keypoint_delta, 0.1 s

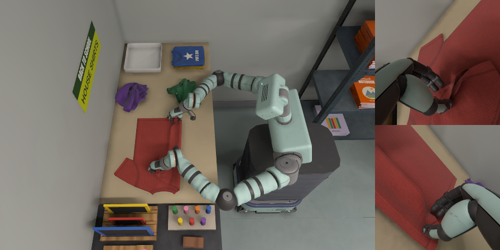R -87 1305 816, -3 100 0, -100 -3 0, 24, tips 12 21 104, 18 58 105, 3 58 105. L -172 1304 518, -1 100 0, 100 1 0, 24, tips 13 -21 105, 18 -58 105, 3 -58 105. Base. Camera 2129, -1 86 52, 100 1 0

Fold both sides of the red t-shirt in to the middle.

R507501499476502497486496497t500500500i500500500m500500500 L503501501478502500487496500t500500500i499499500m500500500 B500500500
